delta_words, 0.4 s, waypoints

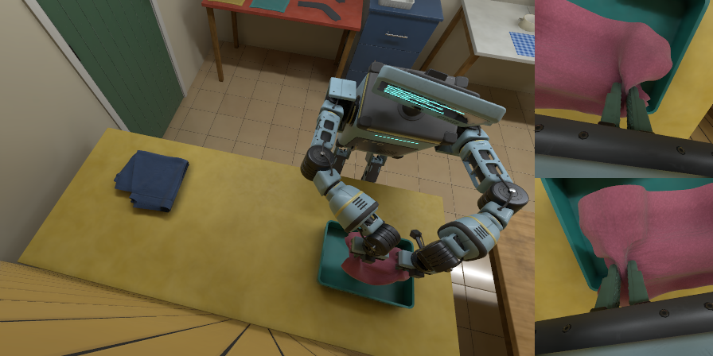R 359 934 187, 1 100 -1, 97 -1 -23, 12. L 502 934 145, -2 100 1, 97 2 -23, 10. Base. Camera 1126, 2 88 47, 100 -3 0

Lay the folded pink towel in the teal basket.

R left 2 down 109 away 2 cw 2 close 5 L down 110 near 2 cw 2 close 3 B500500500
